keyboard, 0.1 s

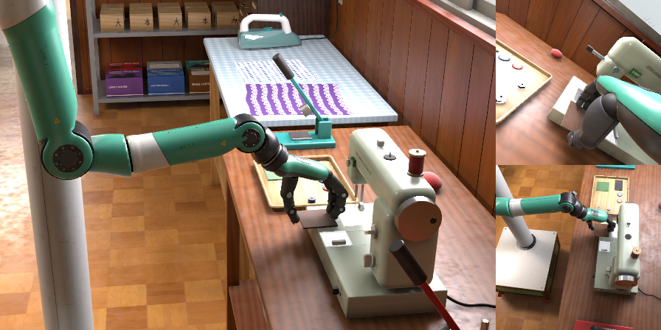R 155 796 1559, 15 99 3, 97 -16 17, 67, tips 22 15 153, 30 100 154, 6 104 155. Camera 863, 0 40 92, 100 -1 0

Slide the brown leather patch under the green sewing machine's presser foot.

> d1 f1 x15
